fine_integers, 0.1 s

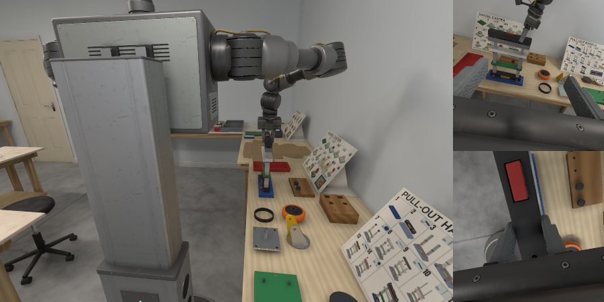R 494 -374 1064, 26 -1 -97, -1 -100 0, 36. L 469 72 1182, 0 -99 -16, -100 0 0, 110. Base. Camera -523 -279 1353, 94 11 -33, 11 -99 -2
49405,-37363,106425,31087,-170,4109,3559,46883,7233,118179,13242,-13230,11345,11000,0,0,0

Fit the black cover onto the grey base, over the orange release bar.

49425,-37429,105907,31078,-171,4154,2563,46870,7237,118182,13237,-13234,11352,11000,-22,0,0
